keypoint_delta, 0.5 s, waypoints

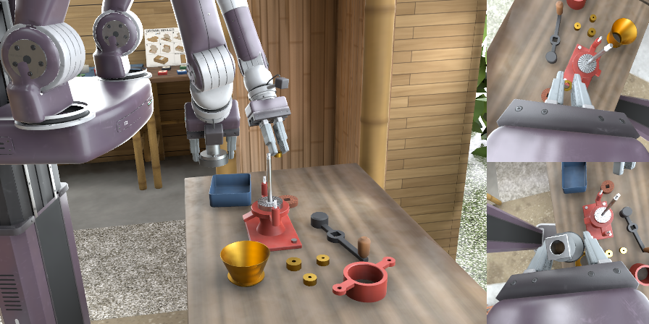R -74 306 898, -7 82 56, 99 1 12, 58. L 67 374 1093, 23 83 -52, -92 2 -38, 18. Base. Camera 552, -2 35 94, 100 5 0

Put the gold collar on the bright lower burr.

R500499499511500502489500500 L473450412506498502492499495 B500500500
